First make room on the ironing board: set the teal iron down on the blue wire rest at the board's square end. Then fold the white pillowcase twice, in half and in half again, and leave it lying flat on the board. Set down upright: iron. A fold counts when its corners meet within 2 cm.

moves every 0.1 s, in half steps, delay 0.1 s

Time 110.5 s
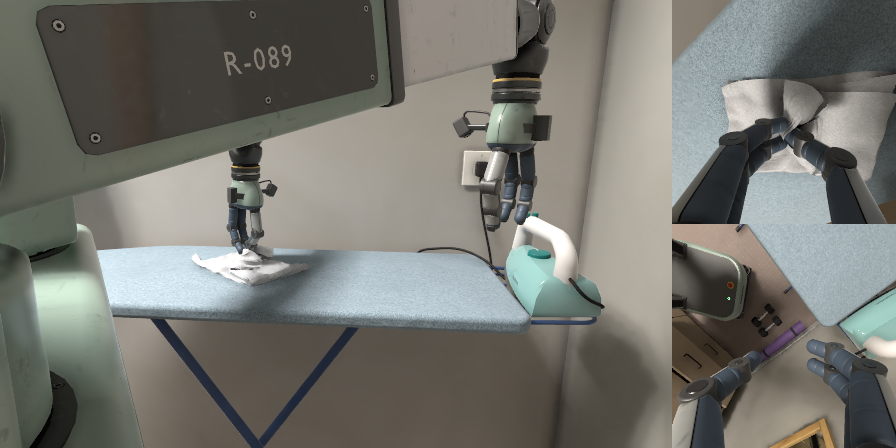C512 R557527400500600500565500576050t500466645i512533646m488533647e541472382 L450564484496600503574505433000t500508646i512497647m488497646e445501457

L482516514
hold
L497502503
hold
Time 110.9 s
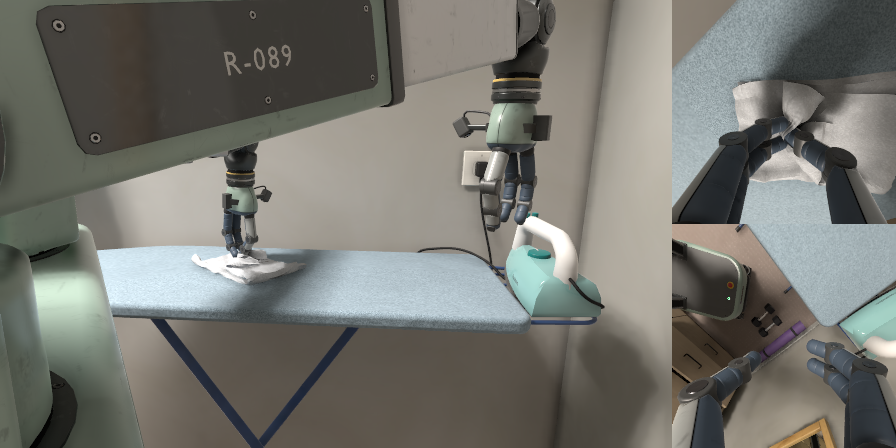C512 R557527400500600500565500576050t500466645i512533646m488533647e541472382 L447567486496600504574506433000t500508646i512497647m488497646e442504460

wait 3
L498498501t500471482i500522488m500520489
L497496503t500485490i500509494m500507495
L493496504t500505498i500490499m500489500
L493496504t500515499i500481500m500480501
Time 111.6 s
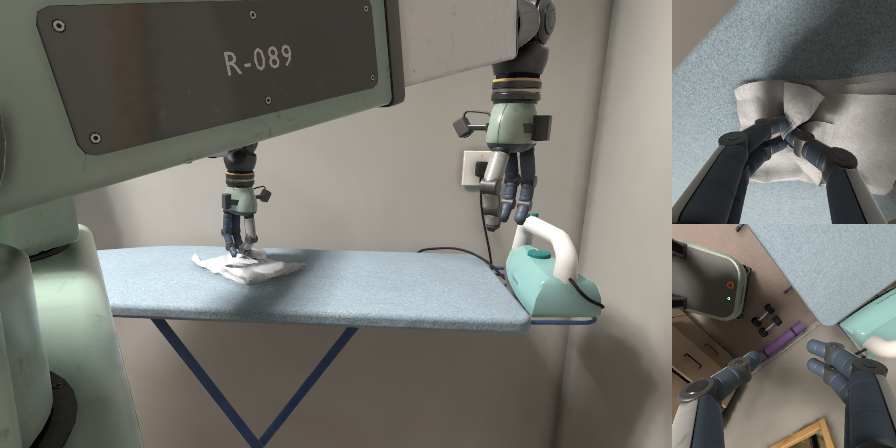C512 R557527400500600500565500576050t500466645i512533646m488533647e541472382 L447567487496600504574506433000t500509645i512496646m488496645e442504461

L493498504t500518500i500479500m500478501
L494498506t500513501i500485501m500485501
L494498506t500505500i500494500m500495500
L494496506
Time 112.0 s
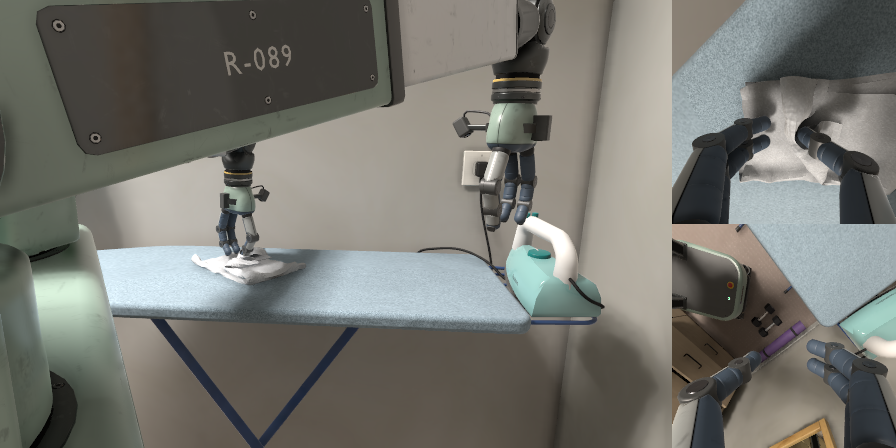C512 R557527400500600500565500576050t500466645i512533646m488533647e541472382 L445567488496600504574506433032t500525645i512476646m488476646e441504462

L493496504t500499500i500501500
L492496507
L483498514
L474498523
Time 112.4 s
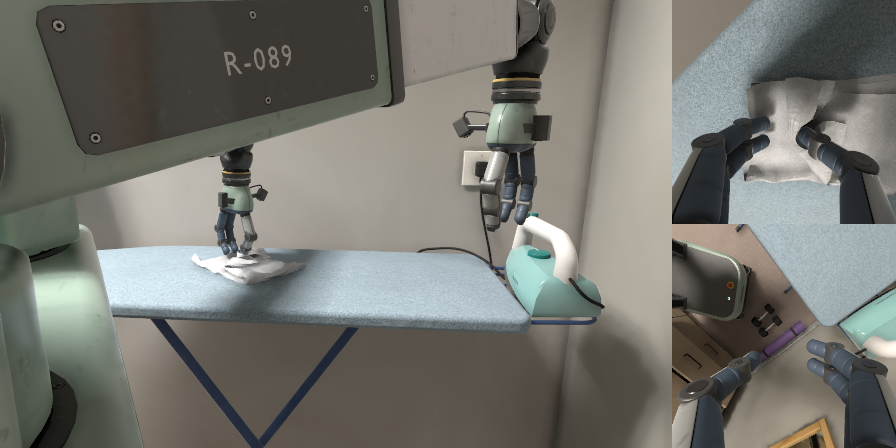C512 R557527400500600500565500576050t500466645i512533646m488533647e541472382 L444567489496600504574506433030t500524645i512477646m488477646e440504463

L464498533
L459498536
L458496539
L460492538
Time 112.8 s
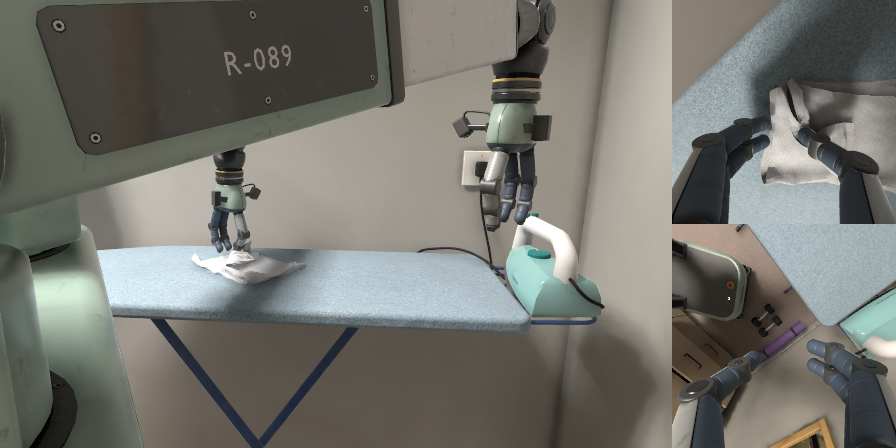C512 R557527400500600500565500576050t500466645i512533646m488533647e541472382 L438567495496600504574506433030t500524645i512477646m488477646e435504468

L473474538500500500500
L490450539497498499500
L509424541496498495500
L521410539494498494500
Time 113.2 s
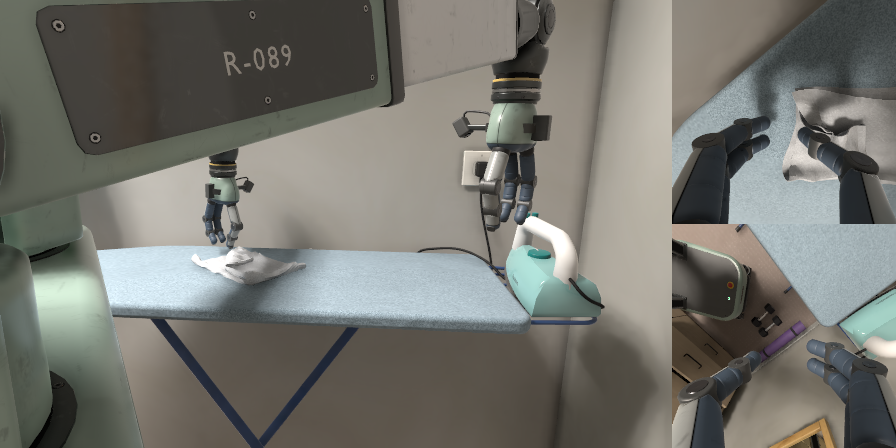C512 R557527400500600500565500576050t500466645i512533646m488533647e541472382 L435561501497600503575504433030t500524645i512477646m488477646e433499475

L525408538494498494500
L523418532
L518442522497498497500
hold
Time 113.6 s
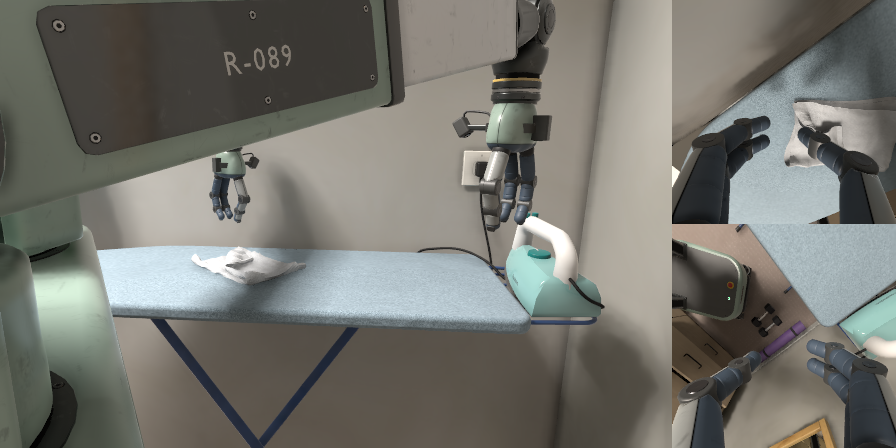C512 R557527400500600500565500576050t500466645i512533646m488533647e541472382 L439549506499600500575501434030t500524645i512477646m488477646e434490481

L505486503499500498500
L502494499
hold
hold
L511506482499496498500
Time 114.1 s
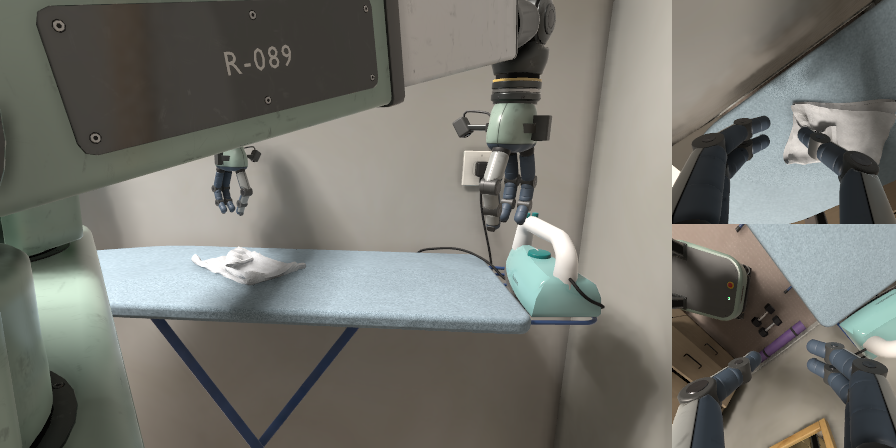C512 R557527400500600500565500576050t500466645i512533646m488533647e541472382 L439546507500600500575500434030t500524645i512477646m488477646e434487483

L524514463497492497500
L540526436496486493500
L553534417493480492500
L561540404492478490500
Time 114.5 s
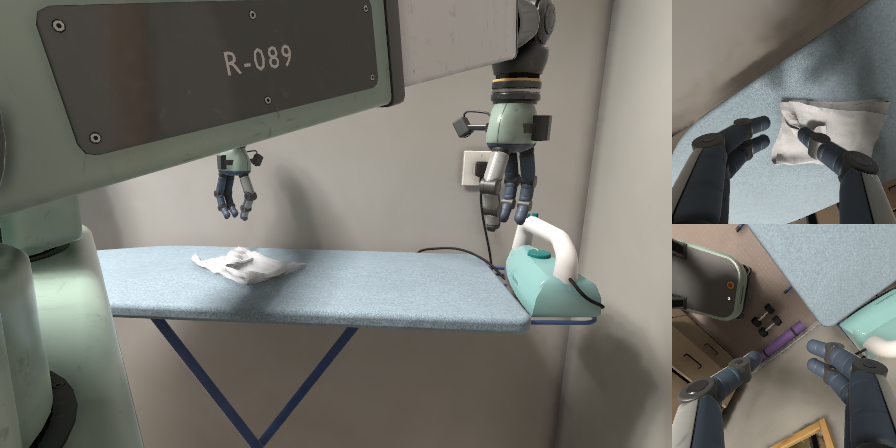C512 R557527400500600500565500576050t500466645i512533646m488533647e541472382 L443549501503600498578497438030t500524645i512477646m488477646e436489479

L562544400492476488500
L555546410492480490500
L544546429493484492500
L531550452496488495500
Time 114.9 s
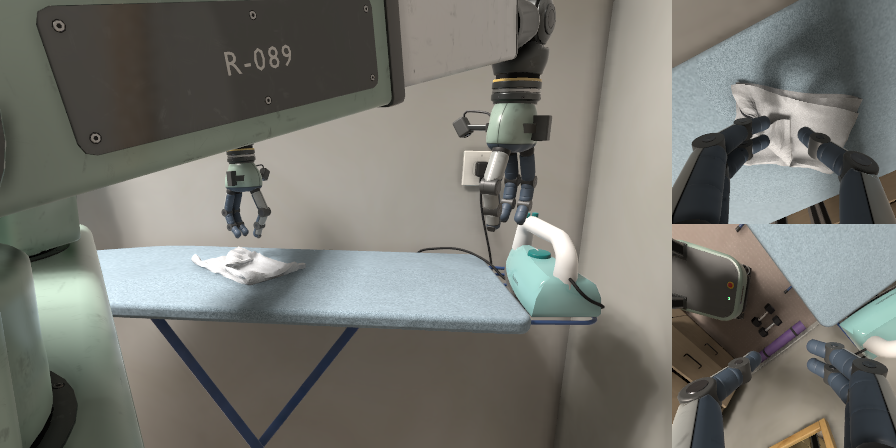C512 R557527400500600500565500576050t500466645i512533646m488533647e541472382 L453556486509600495585490448030t500524645i512477646m488477646e440495467

L518552471
L503552484499496498500
L491546490
L476530491
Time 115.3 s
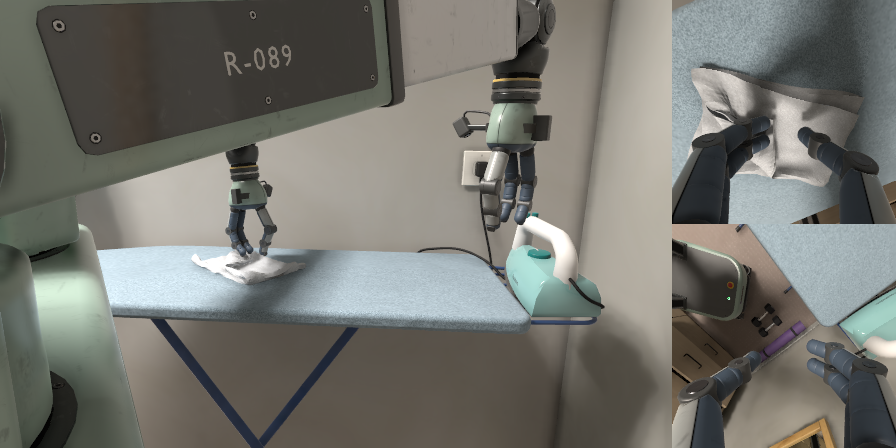C512 R557527400500600500565500576050t500466645i512533646m488533647e541472382 L455565482511599494587488452030t500524645i512477646m488477646e442502461

L465514488
L458504486
L453500484
L453500484
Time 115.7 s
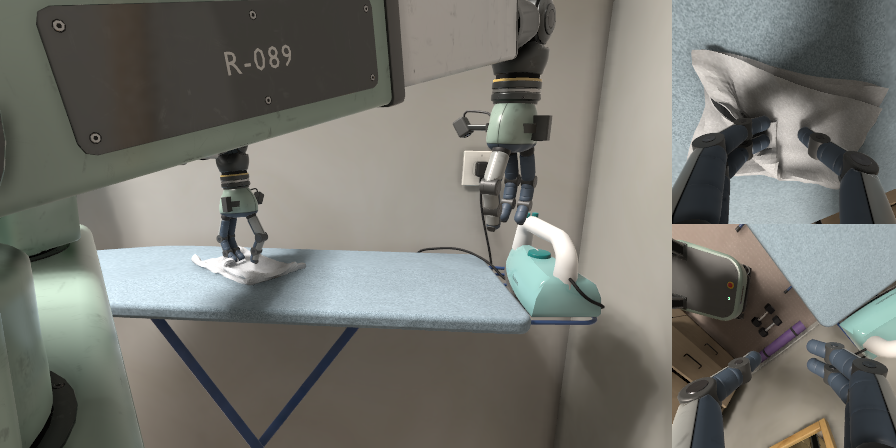C512 R557527400500600500565500576050t500466645i512533646m488533647e541472382 L449568480511599494587488452030t500524645i512477646m488477646e436505459

L450498483
L446496484
L444492483
L446480484
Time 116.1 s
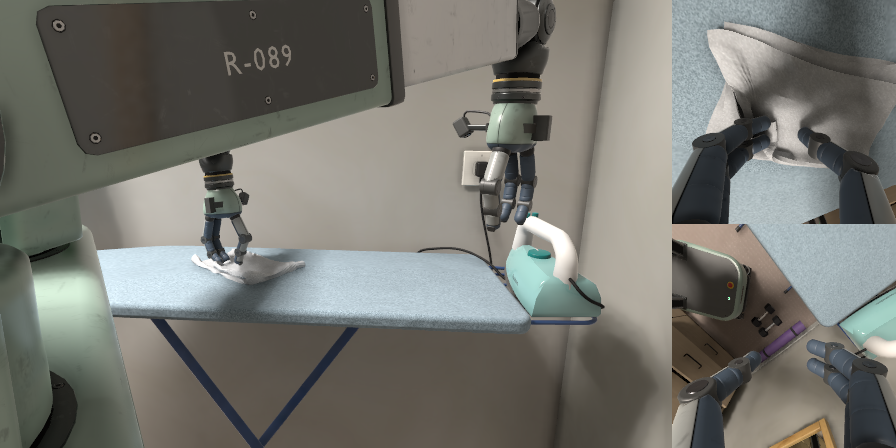C512 R557527400500600500565500576050t500466645i512533646m488533647e541472382 L442568477511599494587488452029t500524645i512478646m488477646e431505457

L454466488
L470446499501504502500
L489432516501506504500
L511430547504512507500
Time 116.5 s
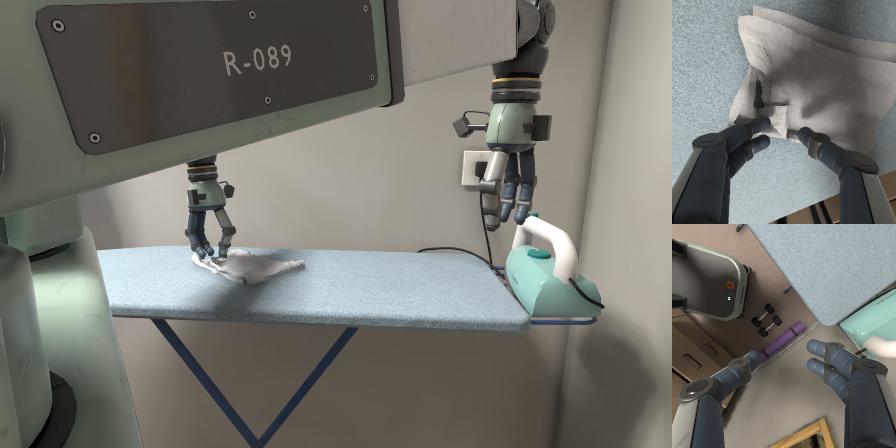C512 R557527400500600500565500576050t500466645i512533646m488533647e541472382 L435561477510599494586488451029t500524645i512477646m488477646e425500455

L531434576505520509500
L544442597508524510500
L551448603508526512500
L546456590508522510500
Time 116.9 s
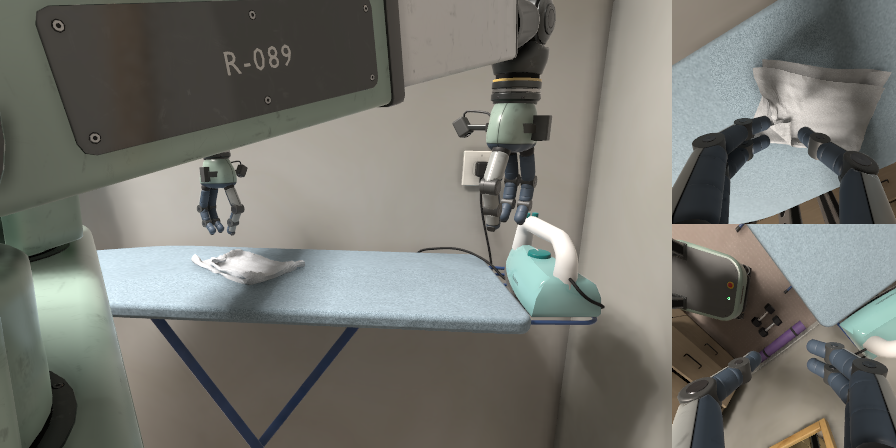C512 R557527400500600500565500576050t500466645i512533646m488533647e541472382 L440551490505600497580494441029t500524645i512477646m488477646e432492467

L539464574507518508500
L524476547
L513486525503506503500
hold
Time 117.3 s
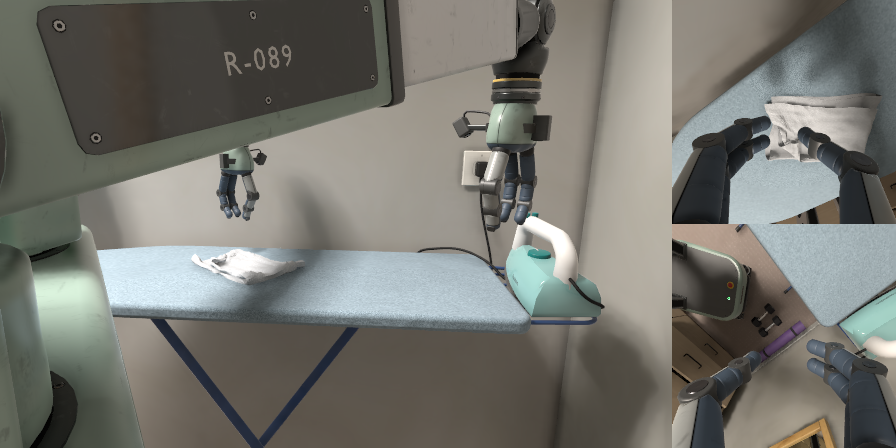C512 R557527400500600500565500576050t500466645i512533646m488533647e541472382 L445547500501600499576499435029t500524645i512477646m488477646e439488476

L503496501
hold
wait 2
L500508481499496498500
L500518460496490495500
